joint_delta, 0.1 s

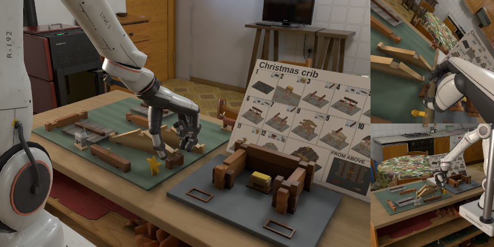R joints -20 6 130 -70 31 72, 553 94 63, -2 -14 -99, 98 -17 0, 57, tips 21 27 177, 34 106 178, 9 106 178, -14 57 94, -30 55 84. Torso joints 474. Base. Camera -101 -455 502, 72 57 -39, 62 -78 1

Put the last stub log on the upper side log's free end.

R502512501479489525501t500500500i500500500m500500500r500500499l500500500 B500500500
